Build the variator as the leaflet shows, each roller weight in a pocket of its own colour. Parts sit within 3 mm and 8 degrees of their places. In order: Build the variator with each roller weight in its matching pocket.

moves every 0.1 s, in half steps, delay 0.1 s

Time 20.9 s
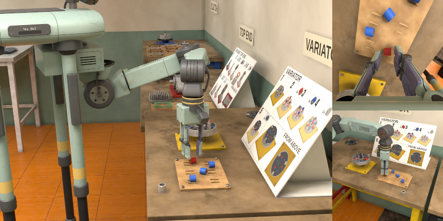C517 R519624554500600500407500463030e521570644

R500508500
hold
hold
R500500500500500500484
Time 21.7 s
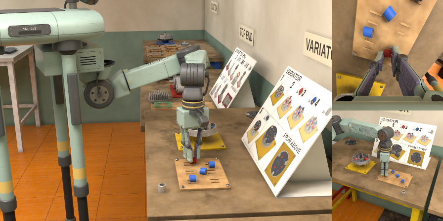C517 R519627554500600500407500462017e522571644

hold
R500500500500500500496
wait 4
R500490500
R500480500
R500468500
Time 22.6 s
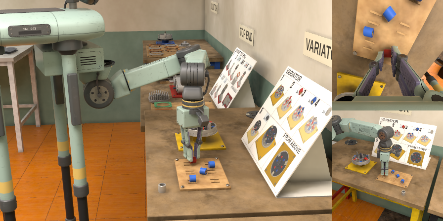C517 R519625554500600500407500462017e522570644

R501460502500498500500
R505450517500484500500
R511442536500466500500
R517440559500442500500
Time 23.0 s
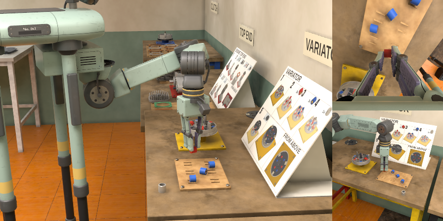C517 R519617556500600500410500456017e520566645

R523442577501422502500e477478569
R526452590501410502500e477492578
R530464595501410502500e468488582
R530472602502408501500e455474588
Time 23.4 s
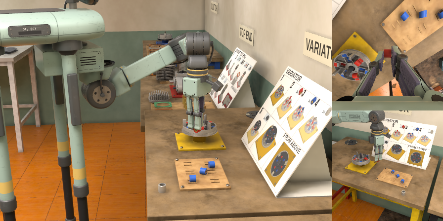C517 R524606572500600499447499415017e515561658

R529480600502410499500e460490583
R530488602502408499500e464508582
R529500600501410502500e458506577
R528510594501416502500e450496571
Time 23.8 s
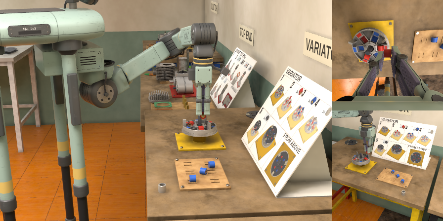C517 R529602593500600499508499400017e507560676

R524516581502426499500e452490558
R516520554502448499500
R511520530502466499500
R503514512500484500500
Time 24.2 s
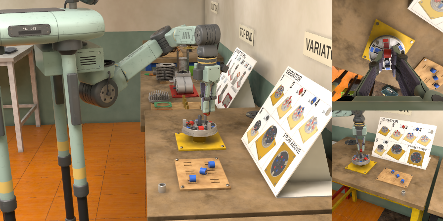C517 R533605607500600500552500415016e497559688

hold
R500500500500500500500
hold
R502502499
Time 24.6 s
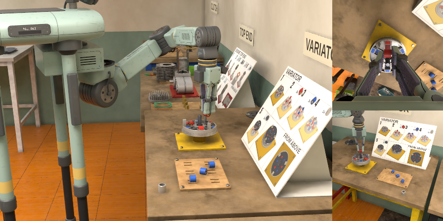C517 R534607608500600500556500417017e496559689

R500514500
R499526498
R499530498
R500526500
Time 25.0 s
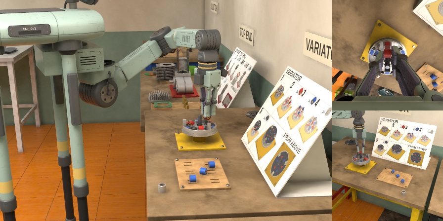C517 R534610608500600500556500417017e497560689

R500522500
R500520500
R500516500
R500512500
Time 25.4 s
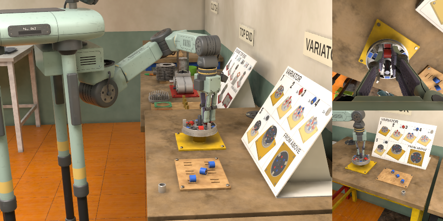C517 R534614608500600500556500417017e497561690

R500506500
hold
hold
R500500500500500500510
R500500500500500500505
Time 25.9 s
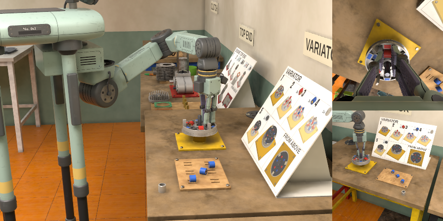C517 R534616608500600500556500417017e498562690

hold
hold
R500498500
R500488500
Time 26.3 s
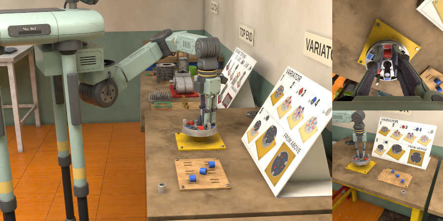C517 R534616608500600500556500417022e498562690

R500476500
R500460500
R498452494500500500508e499486490
R497450468500496500500e525502470
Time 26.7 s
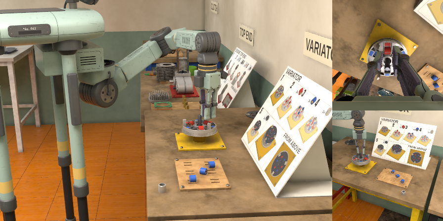C517 R534610608500600500556500417022e497560690

R491454434500490500500e542498444
R489470397500482500500e549482417
R485486377500476500500e557490398
R482506368500474500500e559500389
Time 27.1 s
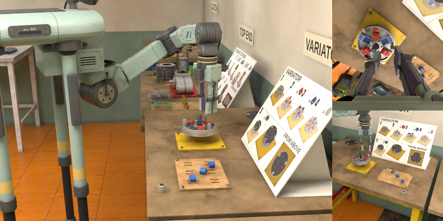C517 R532602592500600500563500422030e503558680

R484518369500474500500e556514386
R482526368500472500500e549520382
R483532370498472501500e536518383
R484542373498472499500e524510389
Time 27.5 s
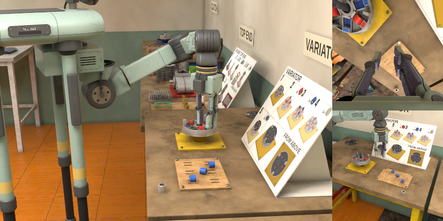C517 R529605566499600501576501436030e515560656

R485548377499472498500
R486552387499474498500
R489554405498478499500
R493546435498484499500
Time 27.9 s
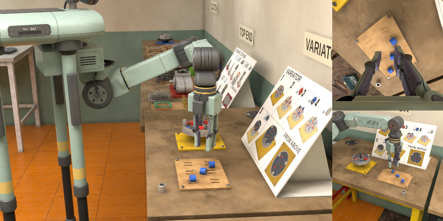C517 R526615542500600501587501451030e519562633

R498532465498490499500
R502518485
R501508496
hold
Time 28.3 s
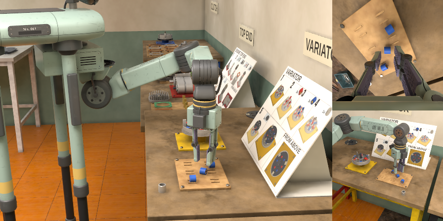C517 R526621534500600500590500456030e520565624

hold
hold
hold
R500512500
R498522499500498500500
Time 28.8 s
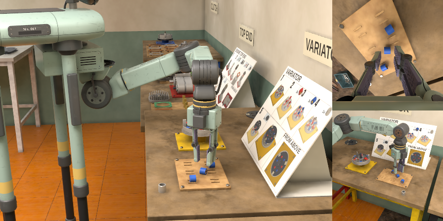C517 R526621535500600500590500456030e520565625

R498528499
R499522498
R500514500
R500508500
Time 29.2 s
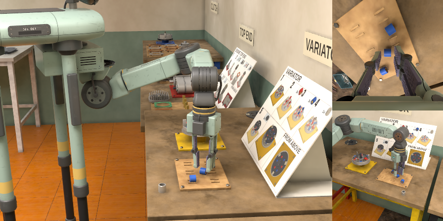C517 R526626534500600500590500457030e520567625

hold
hold
R500500500500500500484
hold
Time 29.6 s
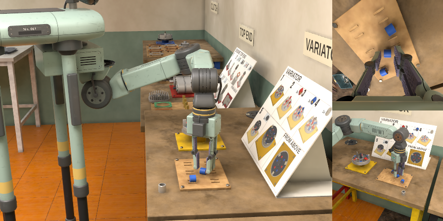C517 R525626534500600500590500457029e521567625

hold
hold
hold
hold
R500492500500500500496
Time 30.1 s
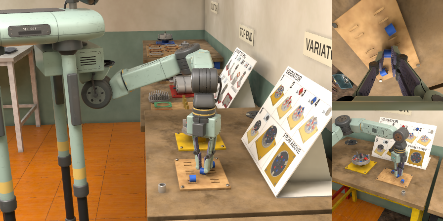C517 R525626534500600500590500457016e521567625

R500480500
R500468500
R500460506
R499448532501506502500
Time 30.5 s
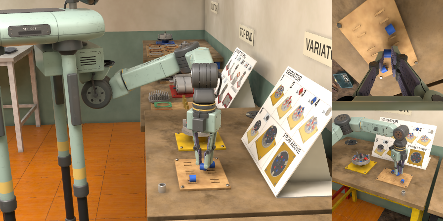C517 R525622535500600500590500457016e520565625

R498442563501512502500e497480559
R496444599500522500500e495482595
R492450623500530500500e491488617
R491462634502534501500e485496625
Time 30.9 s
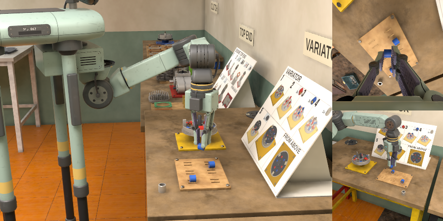C517 R525611549501600499585499448016e519561636

R491468638502534501500e479504627
R493478640502534501500e473516627
R493486640502534501500e468526624
R492496629502532501500e465534615
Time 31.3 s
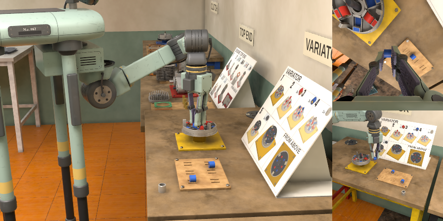C517 R522605577501600499570499429016e514562662

R492504615502528501500
R495512583502520501500
R498514551502514501500e474510547
R500510521e485496519
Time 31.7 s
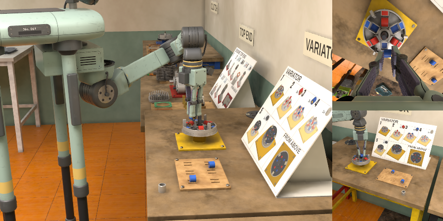C517 R521606598500600500557499418016e507568683

Re493494506
hold
hold
R500512500
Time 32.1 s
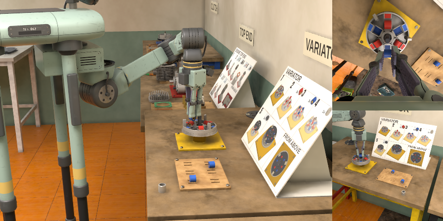C517 R521607599500600500556500417016e505568685

R500524500
R500530500
R499528498498500501500
R498522501
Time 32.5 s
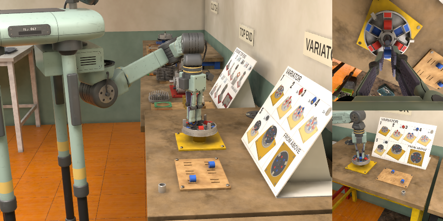C517 R521611599500600500556500417016e505569685

R500516500
R500510500
R500506500
R500504500
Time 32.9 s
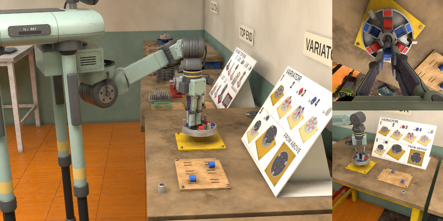C517 R521614599500600500556500417016e505571686

hold
hold
hold
R500500500500500500510
R500500500500500500505
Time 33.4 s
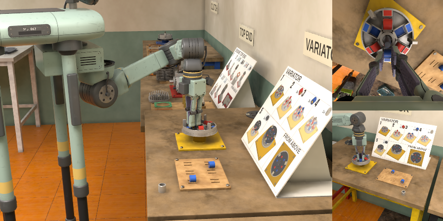C517 R521615599500600500556500417016e505571686

hold
hold
R500494500
R500484500
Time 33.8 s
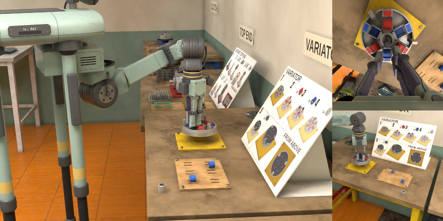C517 R521615599500600500556500417021e505571686

R500472500
R500460500
R502462485500510500509
R508476458500526500500
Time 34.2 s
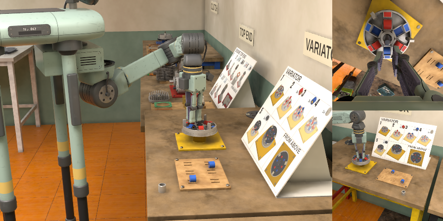C517 R521609599500600500556500417021e504569686

R515492431500552500500e546510430
R518502413500578500500e550510416
R519508407500596500500e542498410
R520512405499602498500
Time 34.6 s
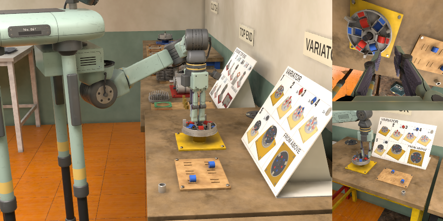C517 R523607587499600500524500403030e512569673

R520516405499604498500
R520522406499602498500e527506413
R519526407498602499500e519502415
R519528407498602499500e519518415
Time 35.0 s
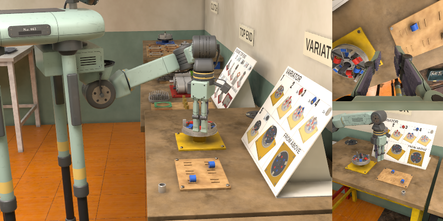C517 R528610567499600501454500411030e520570654

R518536413498600499500e519536417
R515542425498592501500e511524432
R511538447498572499500e503504453
R507530469498548499500e500500479
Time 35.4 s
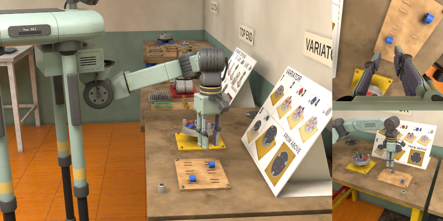C517 R531617550499600501408499462030e523574637

R504520486499526498500
R503510495500512500500
hold
hold
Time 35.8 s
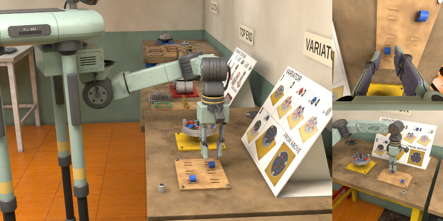C517 R533621545500600501401500485030e523575634

hold
R501512502
R499522502
R501528502
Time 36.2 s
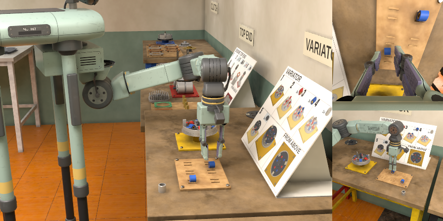C517 R533622546500600500401500485030e523575634

R500522500
R500514500
R500508500
hold
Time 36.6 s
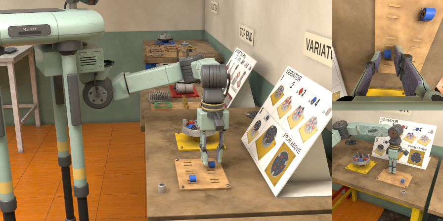C517 R533626546500600500401500485030e524577635

hold
R500500500500500500483
hold
hold
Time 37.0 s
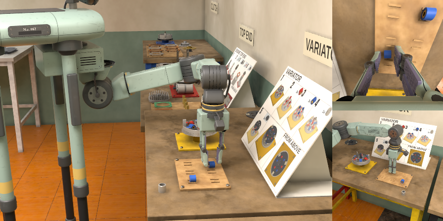C517 R533627546500600500401500485029e524577635

hold
hold
hold
hold
R500500500499500498496
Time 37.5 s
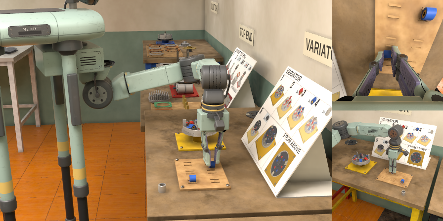C517 R533627546500600500401500485017e524577635

hold
hold
hold
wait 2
R500490500
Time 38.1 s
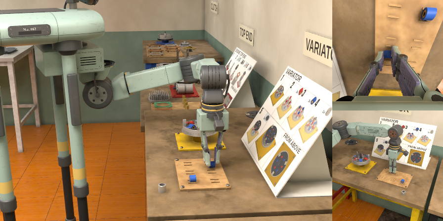C517 R533627546500600500401500485016e524577635

R500480500
R500468500
R499460504
R497450526
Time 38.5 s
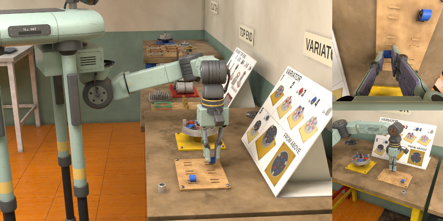C517 R533622546500600500401500485016e524576635

R495442554
R493438583501502502500
R494438602501504502500
R493446612501506502500
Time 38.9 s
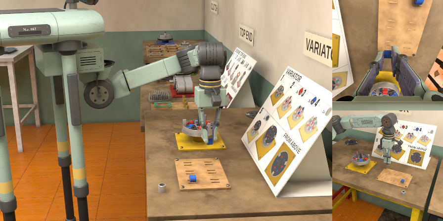C517 R531610558500600500401500486016e522570643

R492454615e475496601
R491462619502504501500e460480606
R492470623502506501500e449474609
R490482624
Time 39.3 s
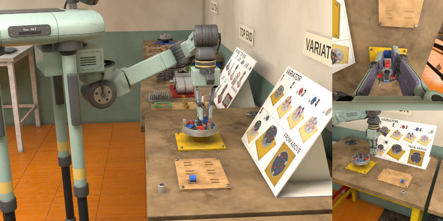C517 R530601581501600499401500489016e516567664

R490494622501504502500e440498607
R491514611501504502500e435500598
R494530593502504501500e445512581
R495538562502504501500e468524553
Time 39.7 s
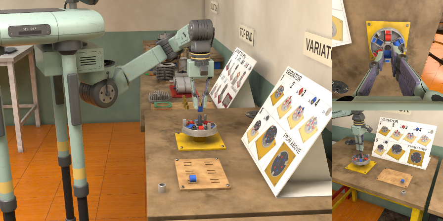C517 R527601605500600499400500492016e503565686

R498532530
R499518511
R501506502
hold
